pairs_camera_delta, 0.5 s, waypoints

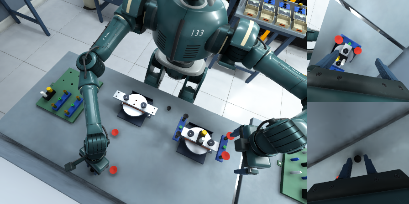R -249 273 662, -30 66 69, -76 -60 25, 35. L 279 170 540, -5 45 89, -11 88 -45, 110. Base. Camera 757, 6 -46 -89

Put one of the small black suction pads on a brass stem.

R: position x=-2 y=+8 z=+9
